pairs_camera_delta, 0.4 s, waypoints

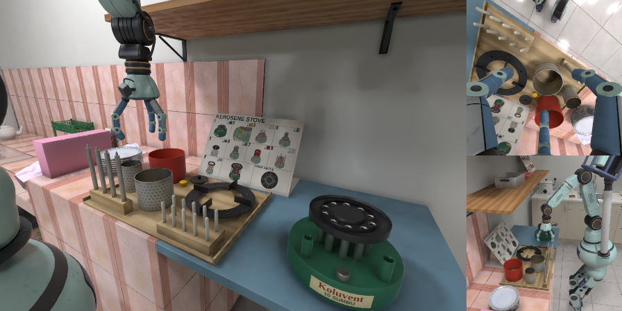R -242 -63 602, -3 95 32, -88 -18 45, 103, tips 0 -63 147, 50 29 147, -50 29 147. Base. Camera 406, 1 -95 -32

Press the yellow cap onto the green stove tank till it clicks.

position x=+11 y=+16 z=+45 rotation rx=+1.0 ry=+0.2 rz=+1.2 grip=-32 thumb thumb_x=+0 thumb_y=+13 thumb_z=+0 index index_x=-16 index_y=-10 index_z=+0 middle middle_x=+16 middle_y=-10 middle_z=+0 | base forward=+0 left=+0 turn_left=+0.0
